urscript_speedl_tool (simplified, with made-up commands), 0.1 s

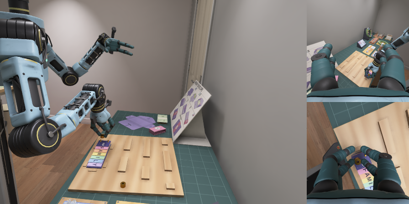R -201 403 807, 12 94 32, 94 0 -35, 11, tips 19 -14 131, 19 14 131, -19 15 132, -19 -15 132. L -170 28 995, 53 16 -83, -83 -8 -55, 112, tips 19 66 131, 19 -66 131, -19 -66 131, -19 66 131. Base. Camera 481, 2 29 96, 100 -7 0

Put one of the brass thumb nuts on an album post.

right: speedl(in_tool([-0.024, -0.017, 0.009, 0.08, 0.00, -0.20]), a=5)
right: rq_move(230)
right: set_thumb([0.000, 0.000, 0.000])
right: set_index([0.000, 0.000, 0.000])
right: set_middle([0.000, 0.000, 0.000])
right: set_ring([0.000, 0.000, 0.000])
left: speedl(in_tool([0.001, 0.002, 0.003, 0.00, 0.00, 0.00]), a=5)
left: rq_move(0)
left: set_thumb([0.000, 0.000, 0.000])
left: set_index([0.000, 0.000, 0.000])
left: set_middle([0.000, 0.000, 0.000])
left: set_ring([0.000, 0.000, 0.000])
set_base([0.000, 0.000, 0.00])
